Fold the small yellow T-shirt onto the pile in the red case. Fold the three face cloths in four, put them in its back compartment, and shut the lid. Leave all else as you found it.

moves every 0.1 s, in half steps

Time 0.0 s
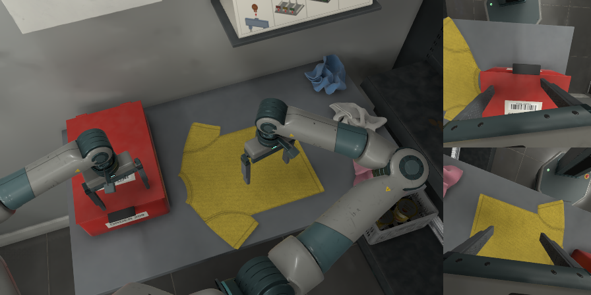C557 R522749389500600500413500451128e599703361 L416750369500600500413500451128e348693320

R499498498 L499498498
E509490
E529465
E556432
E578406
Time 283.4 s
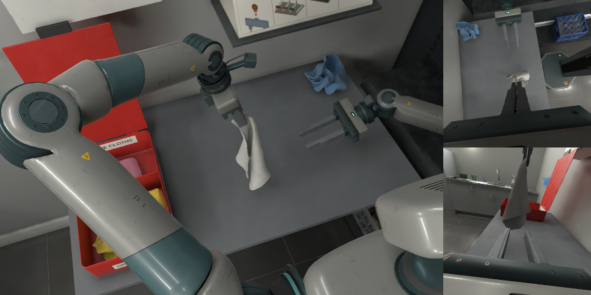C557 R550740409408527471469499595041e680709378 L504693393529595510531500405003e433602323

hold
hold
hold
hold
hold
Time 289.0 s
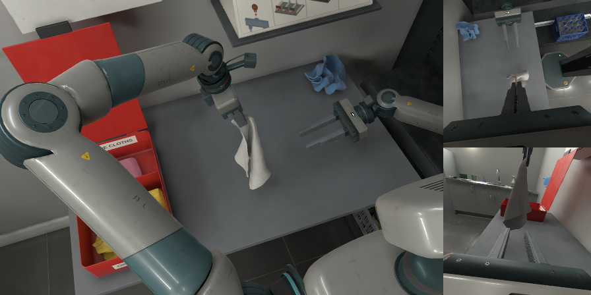C557 R550740409408527471469499595041e680709378 L504693393529595510531500405003e433602323

hold
hold
hold
hold
hold
hold
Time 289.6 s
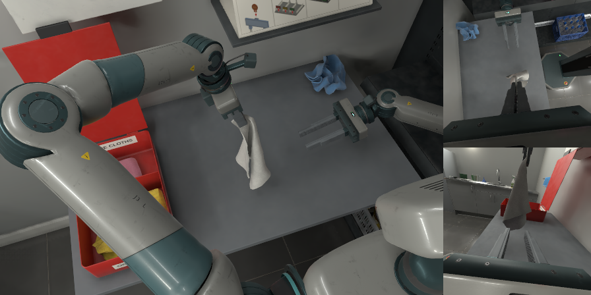C557 R550740409408527471469499595041e680709378 L504693393529595510531500405003e433602323

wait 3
R497496497 L499498497500506500500
R496496494500498500500 L501500496500514500500
R492494491497496501500 L501500496500524500500
R491492489497494501500 L501500496501530498500
R489490488499494502500 L501500496501534498500
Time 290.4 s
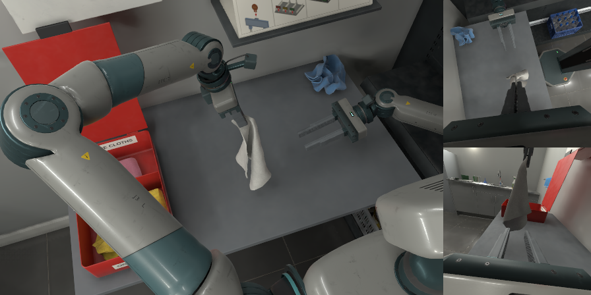C557 R550739408409527469468500595041e679710379 L505693393530595507522500402003e433605325

R489490488499494502500 L502500494501536498500
R489490488499494502500 L502500494500536500500
R489490488499494502500 L504500495500536500500
R489490488 L503500497500536500500e507518523
R489492488500494500497 L502500494500536500500
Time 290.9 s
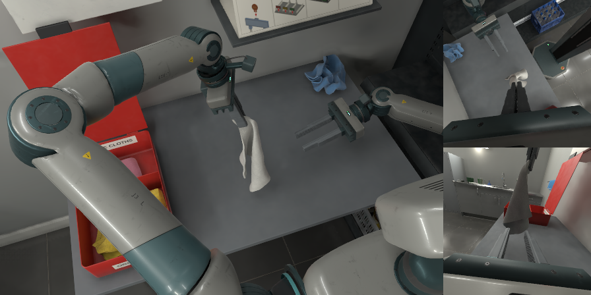C557 R547737406410525465464500593041e677710380 L505694392531595498493500400003e432610329

R489492488499494502500 L499500496500536500500
R489490488499494502500 L500500494500536500500
R489490488499494502500 L501500496500538500500
R489490488499494502500 L502500494500538500500
R489490488499494502500 L501500496502536501500
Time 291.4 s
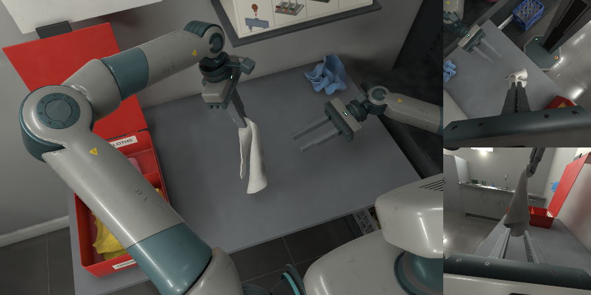C557 R545736404411524461459500591038e674711381 L505694392530595490467500406003e433614333

R489490488499494502500 L501500496500536500500
R489490488499494502500e483496513 L499500496500536500500e514512523
R489492488499494502500e483496513 L499498496500536500500
R489492488499494502500e484498512 L499500496500536500500
R489490488500494500500e485504508 L499500496500536500500
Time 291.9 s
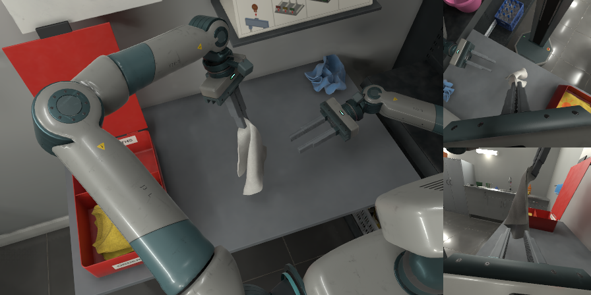C557 R543734402413523457456500590038e672710383 L505694392526595483445501416003e436616337

R489490488500494500500e482504509 L499500496500536500500
R489490488499494502500e482504509 L499500496500536500500
R489490488499494502500 L499500496502536501500
R489490488499494502500 L499500496502538501500
R489490488499494502500 L499500496500538500500
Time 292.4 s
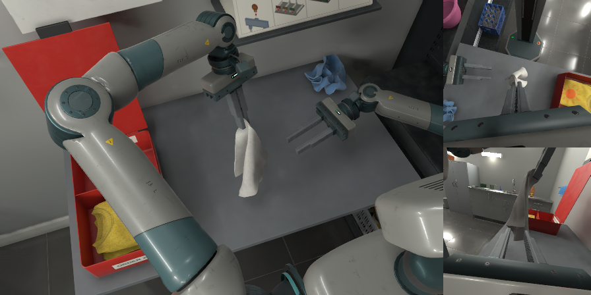C557 R540732400415522453451500587038e669711385 L505695391520595477423501436003e438618341

R489492488499494502500 L499500497500536500500
R491492489 L499500497500530500500
R492494491500496500500 L499500497500522500500
hold
L499498496500506500500
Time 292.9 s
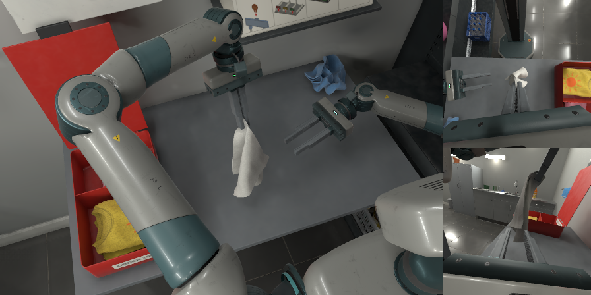C557 R539731398416521450449500586038e667711386 L505695391515595473412501453003e441620344

hold
hold
hold
hold
hold
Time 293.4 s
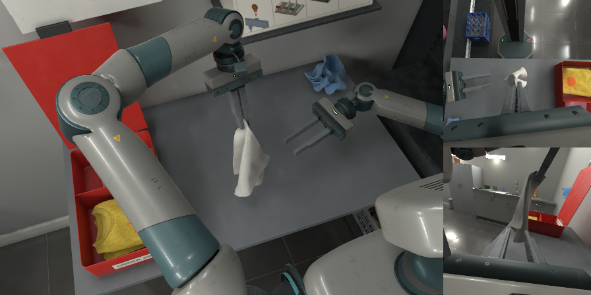C557 R539731398416521449448500586038e667711386 L505695391515595473412501453003e441620344

hold
hold
hold
hold
hold
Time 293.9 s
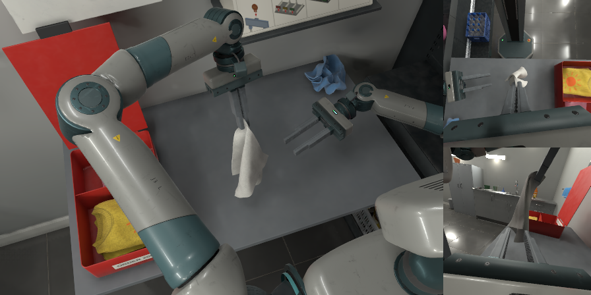C557 R539731398416521449448500586038e667711386 L505695391515595473412501453003e441620344

hold
hold
hold
hold
hold
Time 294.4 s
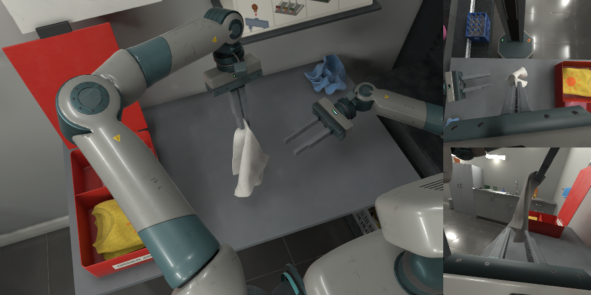C557 R539731398416521449448500586038e667711386 L505695391515595473412501453003e441620344

hold
hold
hold
R490498497499496502500
R480500496499492502497
R465500493499488502500 L497498497
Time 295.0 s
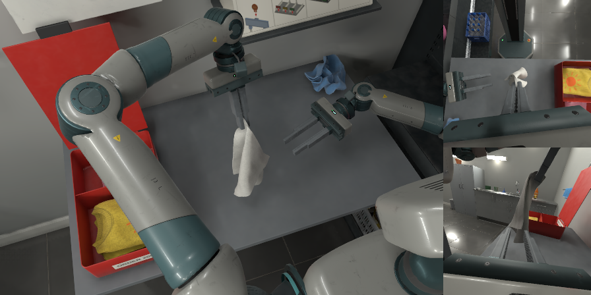C557 R537731398417520448447500585035e665712387 L505695391515595473412501453003e441620344

R458504488497484501500 L497498497
R453504483497482503500
R454506479497482503500
R455504475499486502500
R457506471499492502497
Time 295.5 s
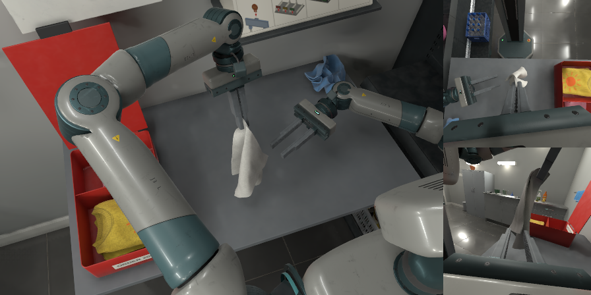C557 R528733395424517438437501578035e651715391 L505695391515595473412501453003e441620344

R459506466500496500497
R461508464500500500500
R468506469
R476504476
R487502483
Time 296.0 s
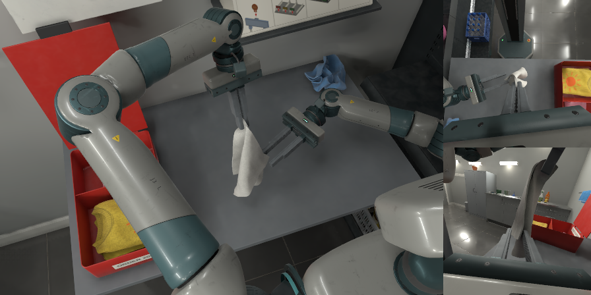C557 R520734389425517437436501577032e646718391 L505695391515595473412501453003e441620344

hold
hold
R501498498
hold
hold
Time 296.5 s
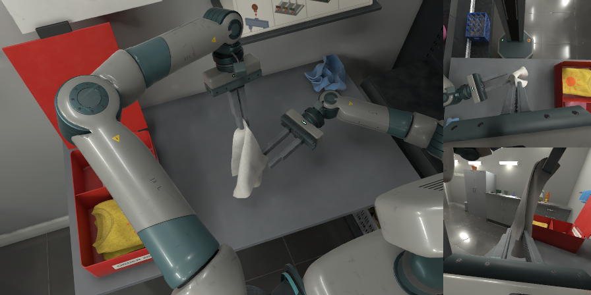C557 R520734388424517437436501577032e646718391 L505695391515595473412501453003e441620344

hold
hold
hold
hold
hold
hold
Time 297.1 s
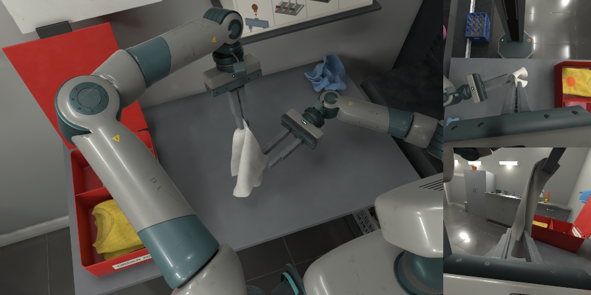C557 R520734388424517437436501577032e646718391 L505695391515595473412501453003e441620344

hold
hold
hold
hold
R501498498500500500469
hold
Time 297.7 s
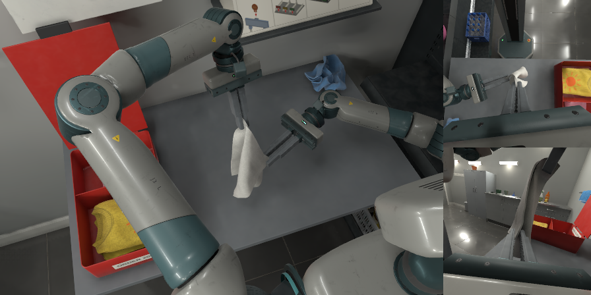C557 R520734388424517437436501577003e646718391 L505695391515595473412501453003e441620344

hold
hold
hold
hold
hold
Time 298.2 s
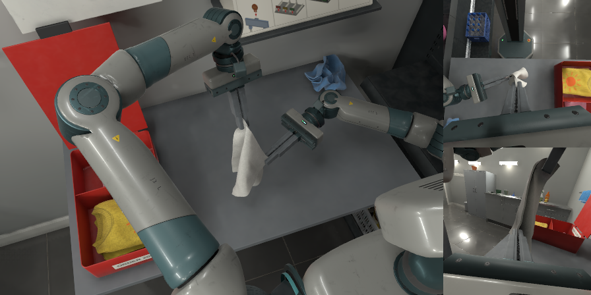C557 R520734388424517437436501577003e646718391 L505695391515595473412501453003e441620344

hold
hold
hold
R505498497503502497500 L499500496500494500500
R513496500505504491500 L500502494499486497500
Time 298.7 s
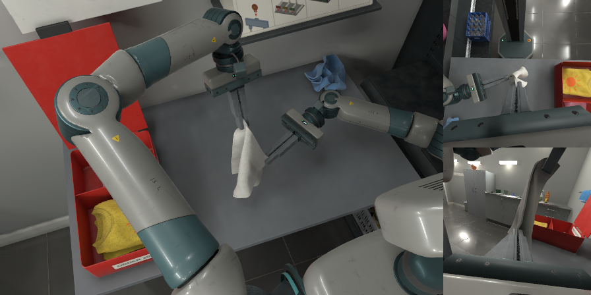C557 R520734388424518437436501577003e646718391 L505695391516595473412501452003e440620344

R523494501509506486500 L499504491499474496500e483502486
R528492503510508482500 L497508489497468495500e477502480
R533490502511508480500 L496510486498464493500
R534488505511510478500 L496512486498462493500
R536488505511510478500 L496512486498460493500
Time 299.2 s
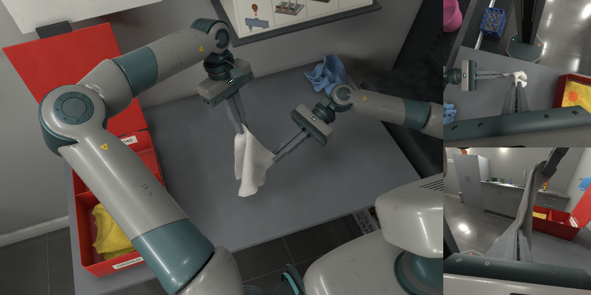C557 R526733389424533444442503581003e655710393 L504697389525594477427503432003e435621339

R534486507513510479500 L495512488498460493500
R534486505511510478500e535436515 L496514486497460495500
R535482507511510478500e533434515 L496518486497460495500
R535482507512510476500e530440512 L496520486498460493500
R535480507512510476500e527446509 L496520486498460493500
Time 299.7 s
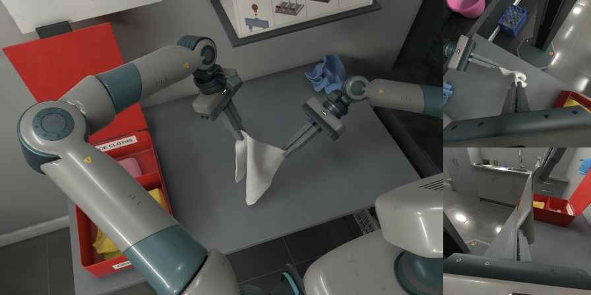C557 R534730391427550453448505586003e663696395 L503701387535592484450504414003e428622333

R534480507511510478500e522444509 L496520486498460493500
R532478506511510478500 L499522485496462492500
R532476506513508479500 L500522485498462493500
R532476506513508479500 L500524485498462493500e478504472
R529476507513510479500 L500524485497460495500
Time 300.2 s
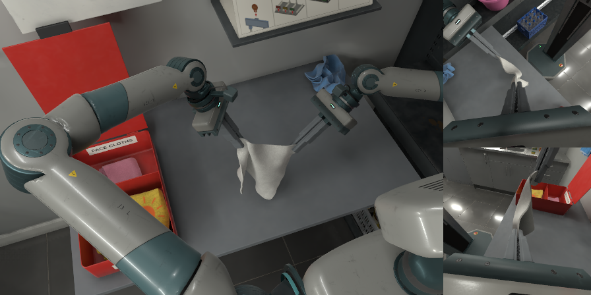C557 R541725393433564463455504589003e668684397 L503706384543590494477504403003e422624325

R528476505511510478500 L502524486497460495500
R525476506512510476500 L504524487497460495500
R525476506512510476500 L506524489498460493500
R526476504512510476500 L507524490498460493500
R524476504513510479500 L507524490498462493500
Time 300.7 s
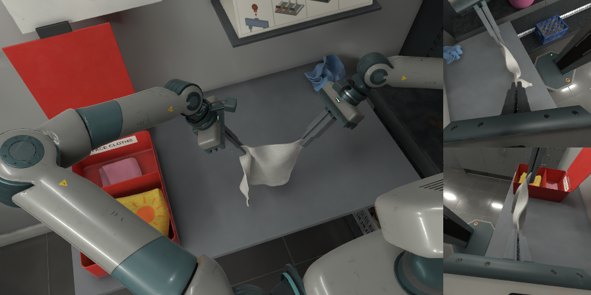C557 R546721394442578474463503593003e669673399 L504712382547588505506503400003e418624320

R522476503513510479500 L510524489498462493500
R522478503511510478500 L510522489497462495500e489512488
R516482503510508482500 L509518490497468495500e487518489
R512486502507506485500 L507514492497476495500e489520494
R506492500504504493500 L504506495499486496500e493514496
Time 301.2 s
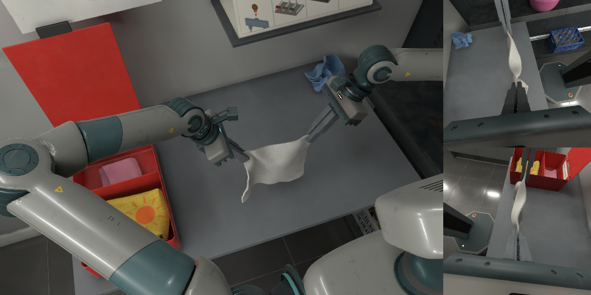C557 R550717395452586483468501595003e667665401 L506716380548586515529500404003e416626317

hold
hold
R501496498
hold
hold
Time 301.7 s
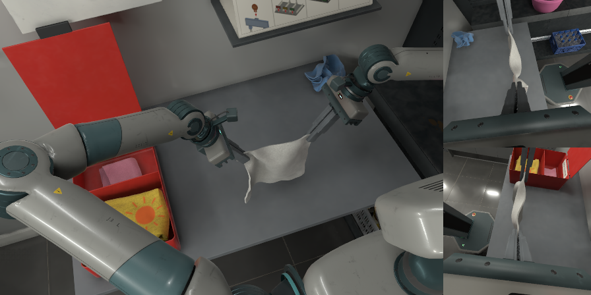C557 R550717395452586484469500595003e667665401 L506717380549586515531500405003e415626316

hold
L500500500499498502500
hold
hold
hold
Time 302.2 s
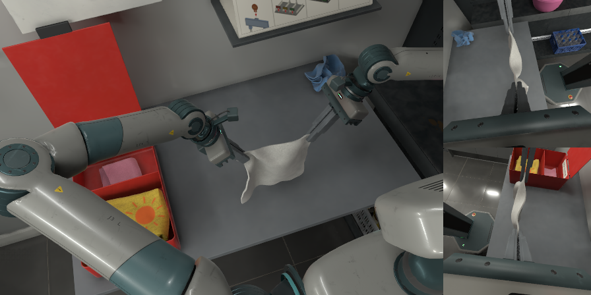C557 R550717395452586484469500595003e667665401 L506717381548586515531500405003e416626317

L501498498
hold
hold
hold
hold
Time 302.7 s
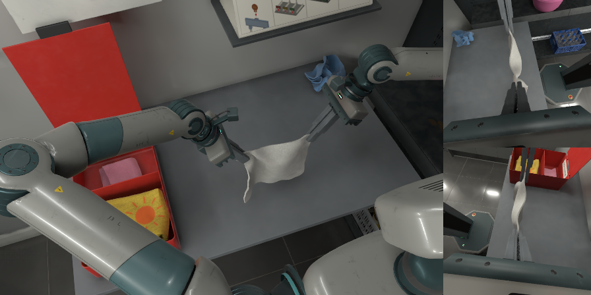C557 R550717395452586484469500595003e667665401 L506717381548587515531500405003e416626317

hold
hold
hold
hold
hold
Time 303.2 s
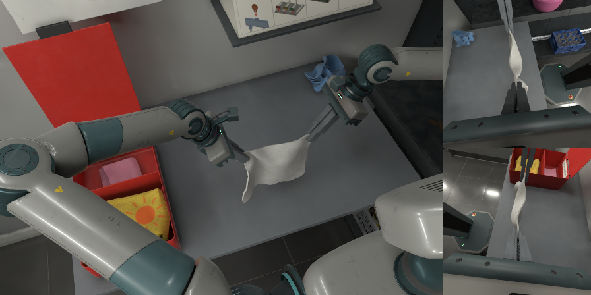C557 R550717395452586484469500595003e667665401 L506717381548587515531500405003e416626317

hold
hold
hold
hold
hold
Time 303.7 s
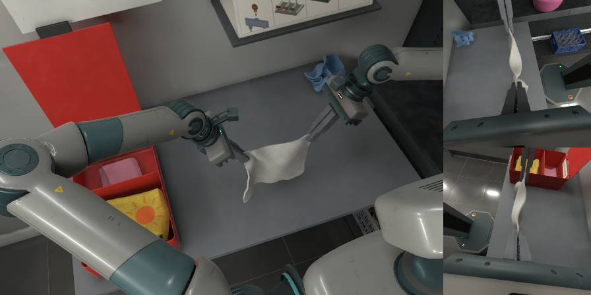C557 R550717395452586484469500595003e667665401 L506717381548587515531500405003e416626317

hold
hold
hold
hold
hold
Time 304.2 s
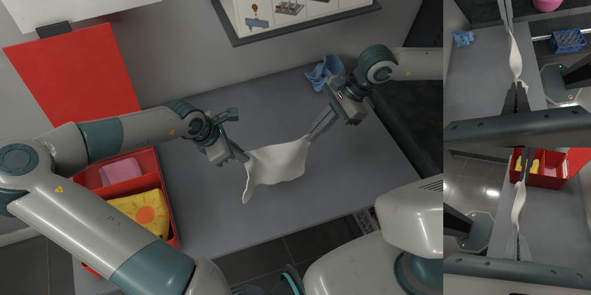C557 R550717395452586484469500595003e667665401 L506717381548587515531500405003e416626317

hold
hold
hold
hold
hold
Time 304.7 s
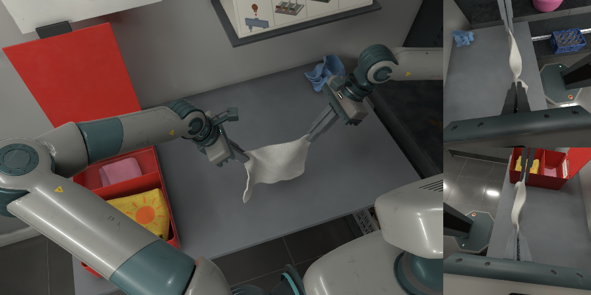C557 R550717395452586484469500595003e667665401 L506717381548587515531500405003e416626317

hold
hold
hold
hold
hold
hold
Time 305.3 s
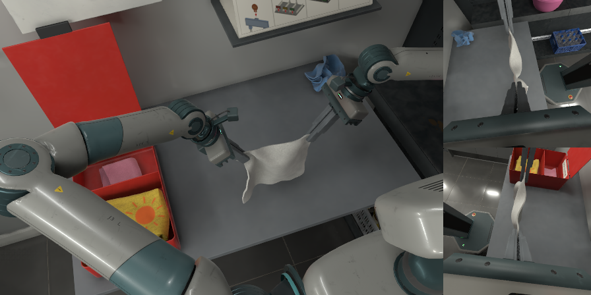C557 R550717395452586484469500595003e667665401 L506717381548587515531500405003e416626317

hold
hold
hold
R503500499501502498500 L501500498499500504500
R503500499501502496500 L499500497497500510500
R504502499502500494500 L499502497496500513500
